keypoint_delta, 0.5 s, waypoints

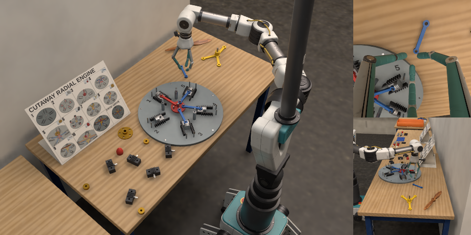R 36 1268 1455, -1 100 -1, 99 1 10, 28, tips 0 -20 200, 17 10 200, -17 10 200. Base. Camera 1346, 0 76 65, 100 1 0

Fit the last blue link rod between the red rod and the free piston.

R498549549510500495498498512t500501500i500500500m500500500 B500500500
